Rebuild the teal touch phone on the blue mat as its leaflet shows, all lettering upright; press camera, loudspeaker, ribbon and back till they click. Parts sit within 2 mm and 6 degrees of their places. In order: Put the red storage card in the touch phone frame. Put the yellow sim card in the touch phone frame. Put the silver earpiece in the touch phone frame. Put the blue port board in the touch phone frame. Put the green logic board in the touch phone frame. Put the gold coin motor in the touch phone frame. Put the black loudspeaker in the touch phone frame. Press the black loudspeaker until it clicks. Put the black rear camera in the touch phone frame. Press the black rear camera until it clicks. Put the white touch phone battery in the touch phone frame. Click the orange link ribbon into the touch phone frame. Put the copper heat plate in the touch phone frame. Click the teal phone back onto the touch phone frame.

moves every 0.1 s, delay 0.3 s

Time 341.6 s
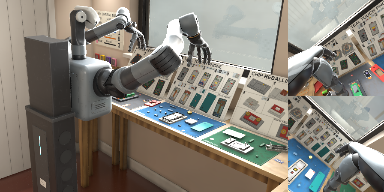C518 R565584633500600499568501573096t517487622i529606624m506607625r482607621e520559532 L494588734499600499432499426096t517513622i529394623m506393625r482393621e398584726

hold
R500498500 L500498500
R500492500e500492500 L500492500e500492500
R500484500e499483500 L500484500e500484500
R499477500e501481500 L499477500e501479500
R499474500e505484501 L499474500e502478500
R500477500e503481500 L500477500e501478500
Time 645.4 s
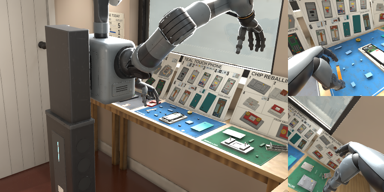C518 R605557579500600500576500565096t517487622i529606623m506607625r482607621e524527501 L515657690522588459420493441041t517492624i527415625m506456575r487460567e400583705

hold
hold
hold
L500501500
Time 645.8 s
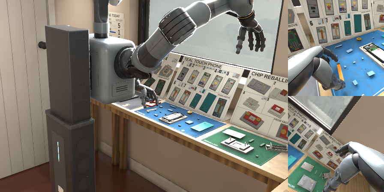C518 R605557579500600500576500565096t517487622i529606623m506607625r482607621e524527501 L514660691524587456420492441041t517492624i527415625m506456575r487460567e399584704

L500503500
L500505500
L501505500
L500503500
L500502500
L500502500
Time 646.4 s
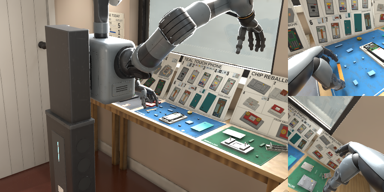C518 R605557579500600500576500565096t517487622i529606623m506607625r482607621e524527501 L514661691524587456420492441041t517492624i527415625m506456575r487460567e399585704

hold
L500501500
L500502500
hold
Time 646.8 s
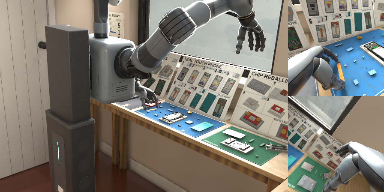C518 R605557579500600500576500565096t517487622i529606623m506607625r482607621e524527501 L514663691524587456420492441041t517492624i527415625m506456575r487460567e400586704

L500501500
L500500500
hold
hold
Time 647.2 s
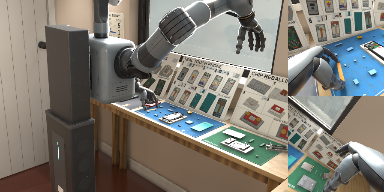C518 R605557579500600500576500565096t517487622i529606623m506607625r482607621e524527501 L514663691524587456420492441041t517492624i527415625m506456575r487460567e400587704

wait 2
Li500500501
Lt500495500i499506500
L500501500i500505500
Lt500497500
Lt500498500i500505500
Lt500497500
Li500505500
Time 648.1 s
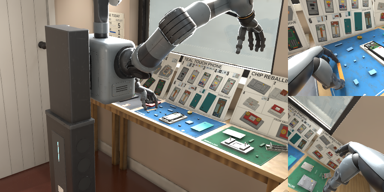C518 R605557579500600500576500565096t517487622i529606623m506607625r482607621e524527501 L514663691524587456420492441036t517490624i527419625m506456575r487460567e400587704

Lt500497500i500505500
Lt500498500i500503500r500500499
Lt500495499i500505499m500500497r500500497
hold
Lt500495500m500500497r500500497
L500500499m500500497r500500497
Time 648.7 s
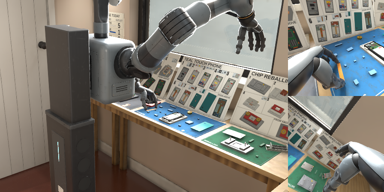C518 R605557579500600500576500565096t517487622i529606623m506607625r482607621e524527501 L514663691524587456420492441033t517489624i526422625m506456575r487460566e400587704

L500498499
L500496499m500500497r500499498
L500493500
L500493500
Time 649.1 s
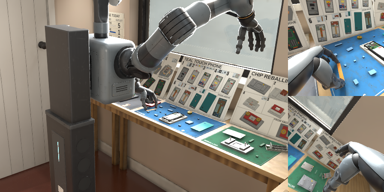C518 R605557579500600500576500565096t517487622i529606623m506607625r482607621e524527501 L514663690524587456420492441033t517489624i526422625m506456570r487460562e400587704

L500494500m500500498r500499498
L500496500
hold
hold
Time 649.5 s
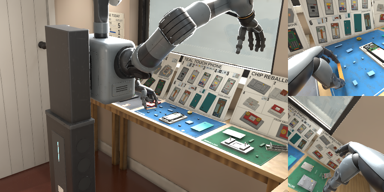C518 R605557579500600500576500565096t517487622i529606623m506607625r482607621e524527501 L514661690524587456420492441033t517489624i526422625m506456568r487459561e399585704

hold
L500499499502502500500
L499498497506503499500
L498496496510505498500
L496496494513508497500
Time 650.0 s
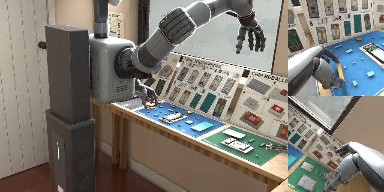C518 R605557579500600500576500565096t517487622i529606623m506607625r482607621e524527501 L514660690524587456420492441033t517489624i526422625m506456567r487458559e399585704

L496495494514509497500
L496496494514508497500
L497496494514508497500
L496497493515509497500
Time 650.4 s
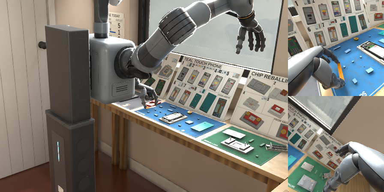C518 R605557579500600500576500565096t517487622i529606623m506607625r482607621e524527501 L514659689523591467415502447033t517489624i526422625m506456567r487458559e398585703

L496497493515509497500
L496497493514508497500
L496498494514508497500
L496498494514508497500
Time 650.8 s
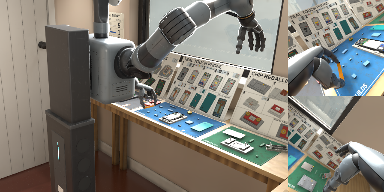C518 R605557579500600500576500565096t517487622i529606623m506607625r482607621e524527501 L512657687523596484409515461033t517489624i526422625m506456567r487458559e395587702

L495499494514508497500
L495500494515509497500
L495500494515509497500
L495500493514508497500e495503496
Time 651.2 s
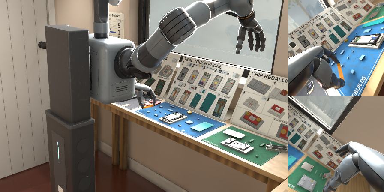C518 R605557579500600500576500565096t517487622i529606623m506607625r482607621e524527501 L510656685526596502406526477033t517489624i526422625m506456567r487458559e393588700

L495501493514508497500e495502497
L495502494514509497500
L495502494514509497500
L495502495514508497500
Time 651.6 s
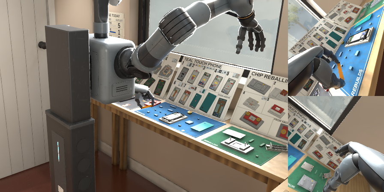C518 R605557579500600500576500565096t517487622i529606623m506607625r482607621e524527501 L508655683531593520406533496033t517489624i526422625m506456567r487458559e390590698

L494503495514508497500
L495503494514508497500
L495504494514509497500
L494505495514509497500
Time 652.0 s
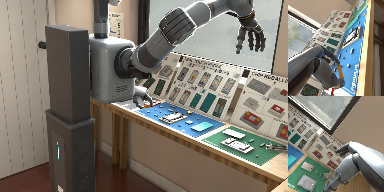C518 R605557579500600500576500565096t517487622i529606623m506607625r482607621e524527501 L507656681539585535408535515033t517489624i526422625m506456567r487458559e388592696

L494505496514508497500
L495505496515508497500
L495505495515508497500
L494505495514509497500
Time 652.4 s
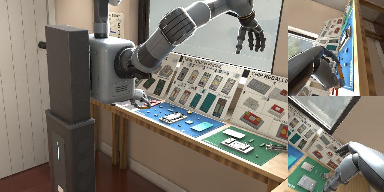C518 R605557579500600500576500565096t517487622i529606623m506607625r482607621e524527501 L504657678548575547413534535033t517489624i526422625m506456567r487458559e385593693

L494506496514509497500
L495507497514508497500
L495506497513508497500
L495505497512508498500
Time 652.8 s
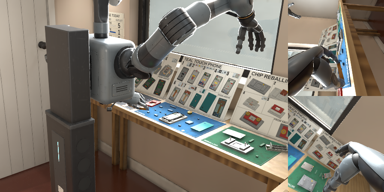C518 R605557579500600500576500565096t517487622i529606623m506607625r482607621e524527501 L502659677557561555420528553033t517489624i526422625m506456567r487458559e384594692

L496504498509505499500
L498503498506503499500
hold
L500500500501501500500
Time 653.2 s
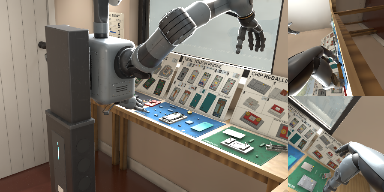C518 R605557579500600500576500565096t517487622i529606623m506607625r482607621e524527501 L500661675566547559428518567033t517489624i526422625m506456567r487458559e384593692

hold
hold
hold
L500500500
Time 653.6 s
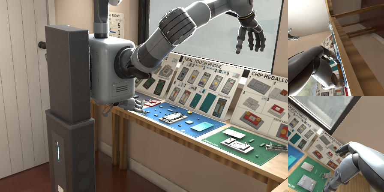C518 R605557579500600500576500565096t517487622i529606623m506607625r482607621e524527501 L500661675568543559430515570033t517489624i526422625m506456567r487458559e384594692

L500501500
hold
L500501500
L500501500
L500501500
L500501500
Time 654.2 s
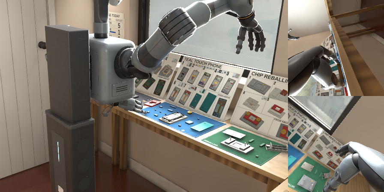C518 R605557579500600500576500565096t517487622i529606623m506607625r482607621e524527501 L500662675568543559430515570033t517489624i526422625m506456567r487458559e384594693

L500501500
L500500500
hold
hold
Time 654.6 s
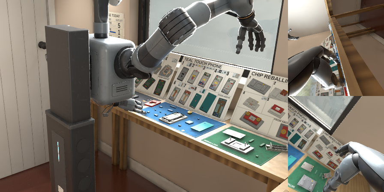C518 R605557579500600500576500565096t517487622i529606623m506607625r482607621e524527501 L500662675568543559430515570033t516488624i526422625m506456567r487458559e384594692

hold
hold
hold
L499501499502500498500
L498501499504500495500
